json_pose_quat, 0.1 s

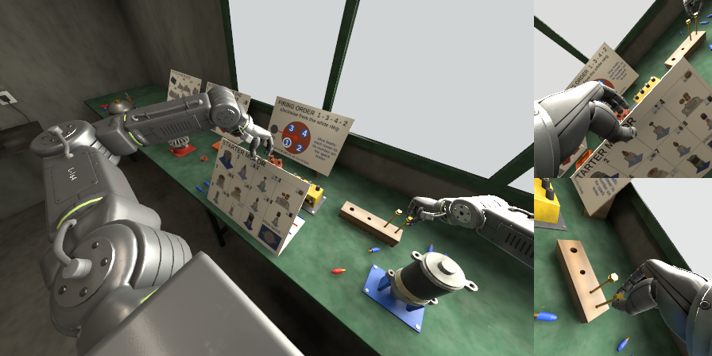R 671 -105 154, 0 -1 -100, 86 51 -1, 3, tips 12 27 105, 13 48 106, 5 36 57, -8 34 51, -18 33 46. L 454 357 317, 0 0 -100, -98 17 0, 33, tips 12 -16 105, 20 -62 105, 5 -63 106, -8 -34 55, -18 -33 50. Base. Camera 117 54 664, 55 45 -70, 64 -77 0
{"right": {"position": [0.671, -0.105, 0.154], "rotation": [0.001, 0.493, 0.870, -0.003], "gripper": 0.003, "thumb": [0.012, 0.027, 0.105], "index": [0.013, 0.048, 0.106], "middle": [0.005, 0.036, 0.057], "ring": [-0.008, 0.034, 0.051], "little": [-0.018, 0.033, 0.046]}, "left": {"position": [0.454, 0.357, 0.317], "rotation": [0.002, 0.642, -0.766, 0.001], "gripper": 0.033, "thumb": [0.012, -0.016, 0.105], "index": [0.020, -0.062, 0.105], "middle": [0.005, -0.063, 0.106], "ring": [-0.008, -0.034, 0.055], "little": [-0.018, -0.033, 0.050]}, "base": [0.000, 0.000, 0.000]}

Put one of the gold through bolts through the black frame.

{"right": {"position": [0.672, -0.104, 0.181], "gripper": 0.000, "thumb": [0.012, 0.034, 0.104], "index": [0.014, 0.041, 0.104], "ring": [-0.008, 0.035, 0.051]}, "left": {"gripper": 0.034}}
